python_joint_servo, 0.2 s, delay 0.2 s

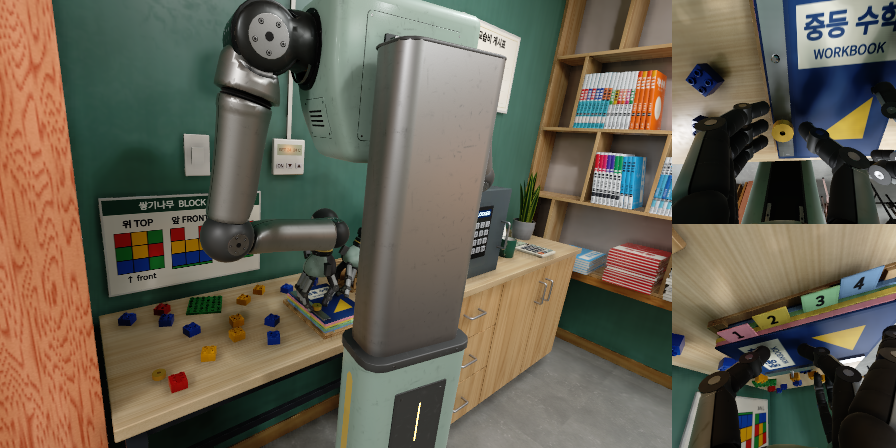R joints 25 45 -73 101 -42 -18 -61, 322 -75 58, -3 52 -85, -100 4 6, 31, tips 0 -25 144, 23 103 129, 0 24 147, -23 103 129. L joints 2 14 -74 102 68 -95 96, 245 26 66, -1 5 -100, 1 -100 -5, 35, tips 0 26 145, 23 -25 146, 0 -26 147, -23 -26 146. Torso joints 915. Base. Camera -562 388 534, 86 -43 -26, -43 -90 7
right.servo_j([0.438, 0.781, -1.274, 1.758, -0.733, -0.318, -1.061])
right.gripper.move(0.031)
right.move_thumb(0.000, -0.025, 0.144)
right.move_index(0.023, 0.103, 0.129)
right.move_middle(0.000, 0.024, 0.147)
right.move_ring(-0.023, 0.103, 0.129)
left.servo_j([0.026, 0.246, -1.285, 1.787, 1.194, -1.666, 1.674])
left.gripper.move(0.035)
left.move_thumb(0.000, 0.026, 0.145)
left.move_index(0.023, -0.025, 0.146)
left.move_middle(0.000, -0.026, 0.147)
left.move_ring(-0.023, -0.026, 0.146)
torso.move(0.915)
base.move(0.000, 0.000, 0.000)

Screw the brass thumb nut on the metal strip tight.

right.servo_j([0.440, 0.777, -1.275, 1.749, -0.742, -0.315, -1.057])
right.gripper.move(0.033)
right.move_thumb(0.000, -0.027, 0.145)
right.move_middle(0.000, 0.023, 0.147)
left.servo_j([-0.010, 0.229, -1.208, 1.786, 1.228, -1.692, 2.530])
left.move_thumb(0.000, 0.028, 0.144)
left.move_index(0.023, -0.026, 0.146)
left.move_ring(-0.023, -0.026, 0.147)
torso.move(0.914)
